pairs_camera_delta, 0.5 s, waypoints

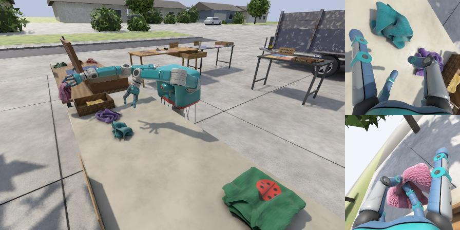R -824 -243 1246, -80 45 -39, 18 80 57, 3, tips 0 -9 123, 85 0 118, 0 8 119, -83 0 119. L -303 -81 1133, -40 90 17, -72 -18 -67, 34, tips 0 24 123, 92 0 112, 0 -23 123, -92 0 112. Base. Camera 640, -1 -87 -49

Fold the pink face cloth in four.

R: position x=+0 y=+0 z=+0 grip=-3 thumb thumb_x=+0 thumb_y=+17 thumb_z=-11 index index_x=+0 index_y=+0 index_z=+0 middle middle_x=+0 middle_y=-17 middle_z=-11 ring ring_x=-2 ring_y=+0 ring_z=-1 | L: position x=+0 y=+0 z=+0 thumb thumb_x=+0 thumb_y=+0 thumb_z=+0 index index_x=+4 index_y=+0 index_z=-4 middle middle_x=+0 middle_y=+0 middle_z=+0 ring ring_x=-4 ring_y=+0 ring_z=-4 | base forward=+0 left=+0 turn_left=+0.0
